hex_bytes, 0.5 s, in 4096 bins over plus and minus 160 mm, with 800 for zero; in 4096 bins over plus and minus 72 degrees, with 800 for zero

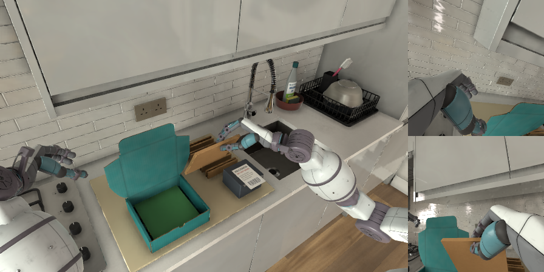R 77 578 728, -83 55 -1, -38 -56 74, 5, tips 21 43 154, 29 68 155, 6 69 154. L -364 539 565, 57 64 51, 66 0 -75, 70, tips 21 -13 154, 30 -103 155, 6 -104 155. Camera 837, 1 60 80, 100 -2 0

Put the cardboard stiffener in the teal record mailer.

BFF723C107C88087CDFFF8008008008008008008008008008057FE806800800800689800800800800800800800800800
